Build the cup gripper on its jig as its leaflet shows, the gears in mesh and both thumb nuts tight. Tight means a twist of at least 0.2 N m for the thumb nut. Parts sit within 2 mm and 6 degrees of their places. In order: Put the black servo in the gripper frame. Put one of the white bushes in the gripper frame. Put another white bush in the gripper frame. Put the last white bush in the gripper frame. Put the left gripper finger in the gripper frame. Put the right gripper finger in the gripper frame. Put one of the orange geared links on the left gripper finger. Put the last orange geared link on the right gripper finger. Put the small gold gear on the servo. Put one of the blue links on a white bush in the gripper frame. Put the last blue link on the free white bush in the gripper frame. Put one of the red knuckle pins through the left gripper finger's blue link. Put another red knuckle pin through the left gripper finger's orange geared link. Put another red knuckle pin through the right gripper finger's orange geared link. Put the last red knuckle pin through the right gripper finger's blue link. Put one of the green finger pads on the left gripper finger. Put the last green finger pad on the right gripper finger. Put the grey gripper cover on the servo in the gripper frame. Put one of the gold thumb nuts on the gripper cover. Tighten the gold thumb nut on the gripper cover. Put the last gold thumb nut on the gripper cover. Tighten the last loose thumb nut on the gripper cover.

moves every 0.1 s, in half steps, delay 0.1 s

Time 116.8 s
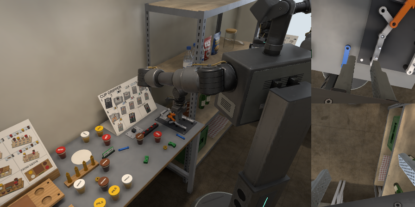C534 R660631567500600500406500533110e718548552 L538723527500600501563499577025e487630503

L522536426
L514542457
L506534484
L503520497
hold
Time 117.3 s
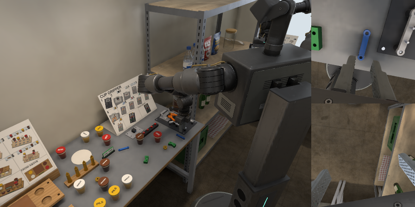C534 R659631567500600500406500533110e718548552 L541731516500600500565500576025e488638500

hold
hold
L497518500
L497540500500502500500
L498560499
L501562498
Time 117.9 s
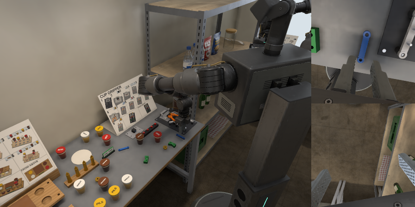C534 R660631567500600500406500533110e718548552 L541736517500600500565500576025e489642499

L500552500
L500536500
L500522500
L501512498
hold
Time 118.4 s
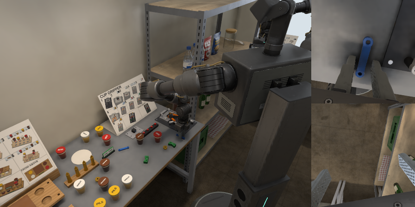C534 R659631567500600500406500533110e718548552 L541746517500600500565500576025e491647497

L502502501
hold
L500500500500500500474
hold
hold
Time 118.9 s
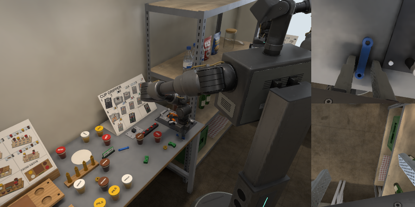C534 R659631567500600500406500533110e718548552 L541747517500600500565500576019e491647497

L500500500
hold
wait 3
L500476500
L500448500e487466512
L499414502e481444521
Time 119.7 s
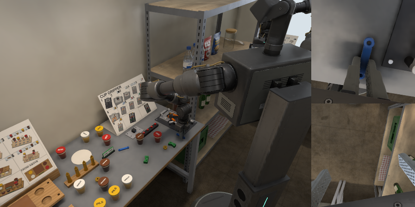C534 R659631567500600500406500533110e718548552 L541744517500600500565500576011e491647497

L496398505500504500500
L481404534500510500500
L463426563499518502500
L449456591497522500500
L443480604500524500500
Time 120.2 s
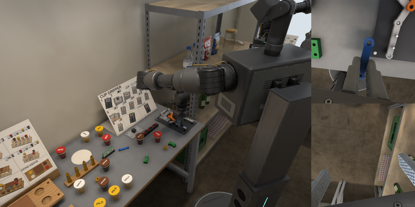C534 R660631566500600500406500533110e718548552 L535723527500600500573500569011e486630502

L440498610500522500500
L442510606500522500500
L449526594502522501500e526496528
L458542575503520500500e530510526
L473550546503514500500e527520518
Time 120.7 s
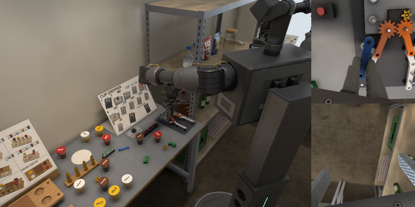C534 R660631567500600500406500533110e718548552 L522727551500600500584500554011e491627509

L488548519502508501500
L497532503
L500514500
hold
hold
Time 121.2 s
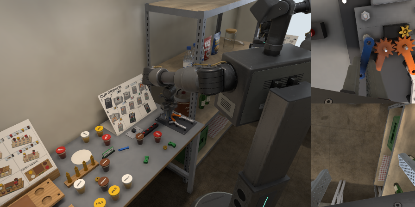C534 R659631567500600500406500533110e718548552 L521733553500600500586500551011e494631510

hold
L500500497
hold
L500502494
L500506497
L500510497
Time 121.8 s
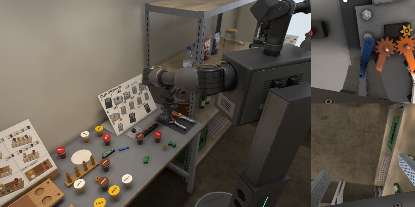C534 R659631567500600500406500533110e718548552 L521734552499600500586500551011e494631509

L500512500
L500512500
L501512498
L501510498
L501510498
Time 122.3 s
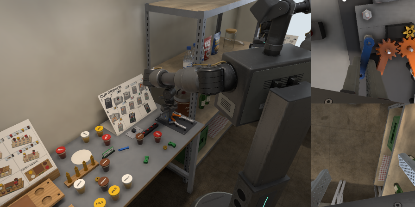C534 R659631567500600500406500533110e718548552 L521736553499600500586500551011e494633510

L501512498
L501512498
L501510498
hold
hold
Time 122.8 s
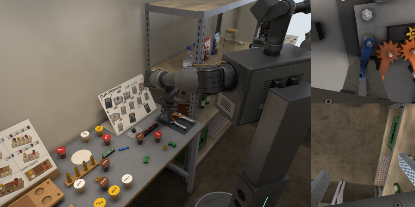C534 R659631567500600500406500533110e718548552 L521739553499600500586500551011e495634510

L500500497500500500515
L500500497500500500506
hold
L500500500
L500496503
L500476503
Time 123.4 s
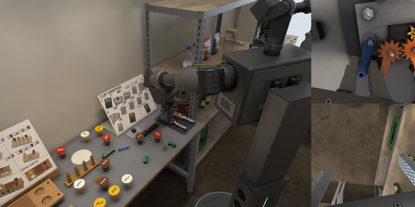C534 R659631567500600500406500533110e718548552 L521739552499600500586500551017e495634509

L498452499500498500509
L480430483500484500500
L459422464498470499500
L430436441498456499500
L410460424500448500500
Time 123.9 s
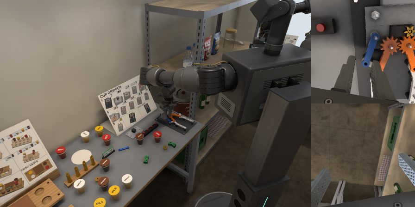C534 R660631567500600500406500533110e718548552 L516725548500600500579500562026e485626502

L399486411500444500500e423482400
L398494410500444500500e431484397
L396500409498444499500e438486392
L398500410498444499500e446486391
L398500410500444500500
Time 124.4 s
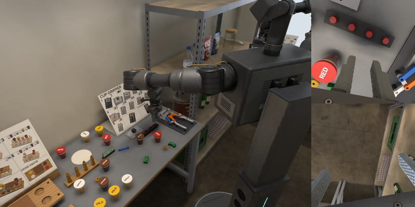C534 R659631567500600500406500533110e718548552 L494722530500600500547500588026e471623482

L396498409500444500500
L396500409500444500500
L397502412500444500500
L398506413500446500500
L401512413500446500500
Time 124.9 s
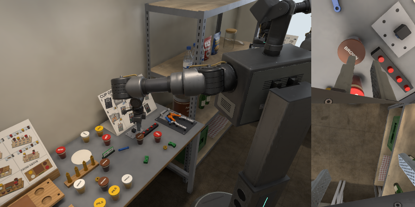C534 R659631566500600500406500533110e718548552 L470722508500600501502499600026e462619457

L416520426500452500500
L430530441500458500500
L457538464500472500500
L479540481499484502500
L495528496500494500500
